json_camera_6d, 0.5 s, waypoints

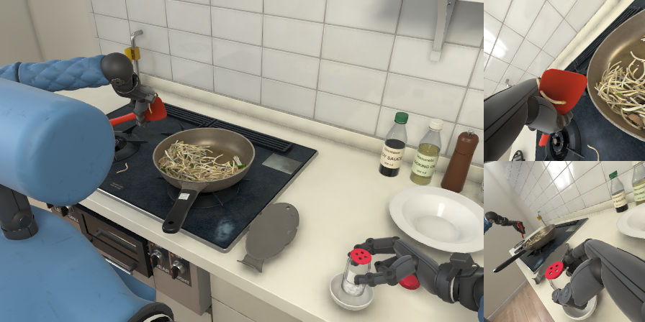R 218 195 751, -92 30 27, 8 -52 85, 35, tips 16 18 124, 26 70 125, 6 71 125, -14 43 56. L -270 -107 1105, -22 76 61, -36 52 -78, 0, tips 16 -45 122, 24 -51 125, 6 -47 124, -14 -43 56. Camera 1523, 0 -83 -55
{"right": {"position": [0.218, 0.195, 0.751], "rotation": [-0.394, -0.801, -0.451, 0.084, -0.520, 0.850], "gripper": 0.035, "thumb": [0.016, 0.018, 0.124], "index": [0.026, 0.070, 0.125], "middle": [0.006, 0.071, 0.125], "ring": [-0.014, 0.043, 0.056]}, "left": {"position": [-0.270, -0.107, 1.105], "rotation": [0.906, 0.394, -0.157, -0.359, 0.518, -0.776], "gripper": 0.000, "thumb": [0.016, -0.045, 0.122], "index": [0.024, -0.051, 0.125], "middle": [0.006, -0.047, 0.124], "ring": [-0.014, -0.043, 0.056]}}

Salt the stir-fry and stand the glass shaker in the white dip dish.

{"right": {"position": [0.215, 0.214, 0.769], "rotation": [-0.430, -0.799, -0.422, 0.095, -0.504, 0.858], "gripper": 0.021, "thumb": [0.019, 0.048, 0.116], "index": [0.025, 0.055, 0.121], "middle": [0.006, 0.056, 0.120], "ring": [-0.013, 0.042, 0.057]}, "left": {"position": [-0.270, -0.107, 1.105], "rotation": [0.906, 0.393, -0.157, -0.360, 0.518, -0.776], "gripper": 0.000, "thumb": [0.021, -0.069, 0.110], "index": [0.023, -0.033, 0.117], "middle": [0.006, -0.035, 0.116], "ring": [-0.013, -0.042, 0.057]}}
